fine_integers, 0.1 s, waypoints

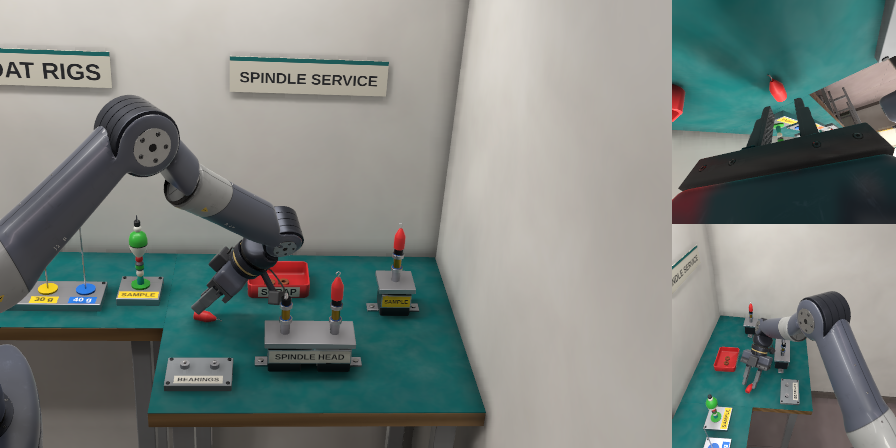R 480 239 46, -51 37 -77, -61 -80 1, 32. Base. Camera 186 -1042 921, 34 81 -48, 93 -36 6
48011,23896,4597,-26336,8968,9476,3187,0,0,0

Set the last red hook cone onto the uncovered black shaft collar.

48242,24088,2300,-26401,8856,9473,3187,56,18,11
